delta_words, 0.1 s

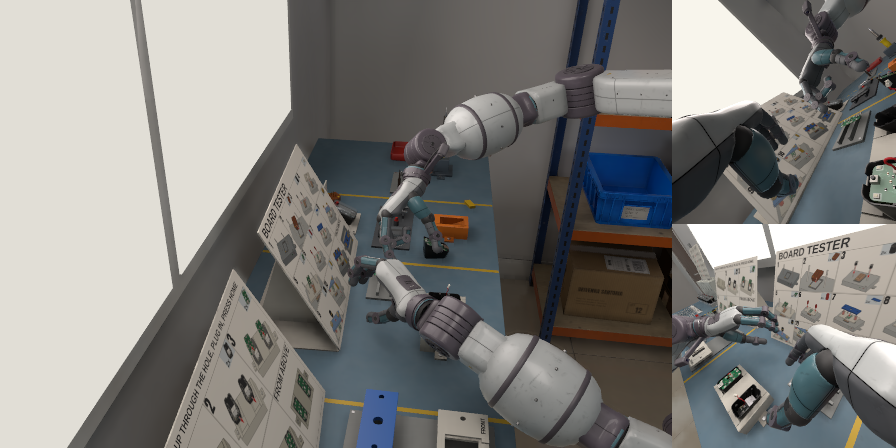R 170 753 1213, 31 72 -62, -94 12 -32, 56, tips 21 5 153, 21 110 154, 8 54 93. L 63 771 1070, -51 70 49, 29 69 -67, 57, tips 21 -19 153, 30 -97 155, 5 -97 154. Base. Camera 1660, 0 49 87, 100 0 0

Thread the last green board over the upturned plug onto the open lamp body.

R left 11 down 7 away 17 tipaway 5 cw 8 tipleft 2t500500500i500500500m500500500 L right 0 tipaway 0 open 1t500500500i500500500m500500501 B500500500
